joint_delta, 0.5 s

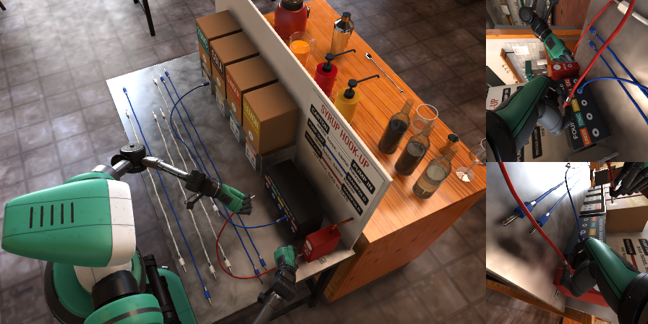R joints 41 38 -27 96 70 -58 -81, 613 -155 847, 64 3 -77, -1 100 3, 2, tips 18 35 106, 18 59 108, 7 46 62, -10 43 55, -22 42 50. L joints 53 45 -46 126 38 -61 -31, 542 71 946, 75 14 -65, -19 98 -1, 2, tips 18 -35 107, 18 -59 108, 7 -45 62, -11 -43 55, -22 -42 50. Torso joints 203. Base. Camera 251 -525 2192, 23 51 -83, 91 -42 0

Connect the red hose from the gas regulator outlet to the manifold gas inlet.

R509493497484501499492498t501510494i502490495m500500499r500500500l500500500 L500500500500501500500498t501489494i502510495m500500500r500500500l500500500 B500500500
